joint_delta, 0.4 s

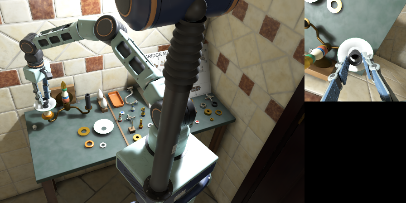R joints 4 67 45 64 -46 66 -166, 637 196 186, 0 0 -100, -45 89 0, 35. Torso joints 423. Base. Camera -355 473 1049, 53 -52 -67, -64 -76 9

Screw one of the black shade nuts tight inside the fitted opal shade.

R499507496500497493502495 B500500500
